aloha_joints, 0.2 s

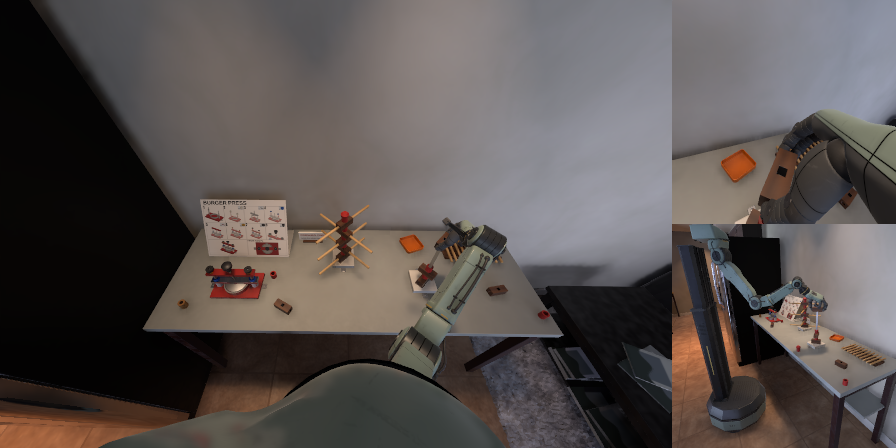R joints 19 31 89 16 -78 14, 768 -137 314, 19 34 -92, 92 -39 4, 68, tips 20 13 149, 30 100 150, 9 99 150, -14 51 67. Torso joints 766. Base. Head 23 46. Camera 104 31 968, 64 27 -72, 39 -92 0
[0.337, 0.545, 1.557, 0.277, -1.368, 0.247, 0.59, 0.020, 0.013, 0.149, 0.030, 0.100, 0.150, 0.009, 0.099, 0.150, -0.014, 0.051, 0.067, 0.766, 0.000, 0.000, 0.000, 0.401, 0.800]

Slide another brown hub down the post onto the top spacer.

[0.338, 0.519, 1.520, 0.282, -1.309, 0.228, 0.46, 0.020, 0.035, 0.147, 0.030, 0.087, 0.149, 0.008, 0.087, 0.148, -0.014, 0.051, 0.067, 0.766, 0.000, 0.000, 0.000, 0.401, 0.800]
